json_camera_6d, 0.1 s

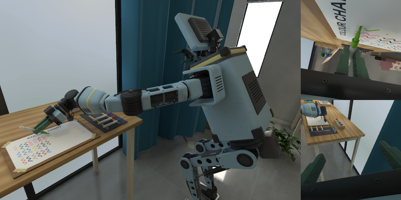R 213 -320 1208, -93 30 -23, -38 -69 62, 110. L -502 133 709, -63 67 -40, 73 31 -61, 9. Base. Camera 472, 6 -92 -40
{"right": {"position": [0.213, -0.320, 1.208], "rotation": [-0.033, -0.659, -0.751, -0.377, -0.688, 0.620], "gripper": 0.110}, "left": {"position": [-0.502, 0.133, 0.709], "rotation": [0.280, 0.675, 0.682, 0.729, 0.313, -0.609], "gripper": 0.009}, "base": [0.000, 0.000, 0.000]}

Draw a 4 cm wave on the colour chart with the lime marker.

{"right": {"position": [0.212, -0.320, 1.208], "rotation": [-0.033, -0.659, -0.751, -0.377, -0.688, 0.620], "gripper": 0.110}, "left": {"position": [-0.507, 0.133, 0.708], "rotation": [0.278, 0.675, 0.683, 0.729, 0.316, -0.608], "gripper": 0.000}, "base": [0.000, 0.000, 0.000]}
